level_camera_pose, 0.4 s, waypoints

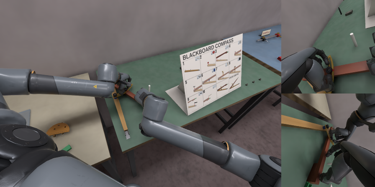R 32 519 401, 34 84 42, -70 -8 72, 35, tips 17 11 124, 27 82 125, 6 44 75, -13 40 67. L -87 531 500, 0 100 0, -28 0 -96, 16, tips 17 -24 107, 26 -69 109, 6 -44 74, -13 -40 66. Base. Head 25 49. Camera 569, 0 75 66, 100 0 0
R508630350534584542430492572035t500500500i500500500m500500500r500500500 L478633375500600500472500404016t500500500i500500500m500500500r500500500 B500500500 E500500

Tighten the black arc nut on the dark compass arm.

R509633350534585541431493572034t508501500i500500499 L478634375500600500471500404015i500501500r500500499
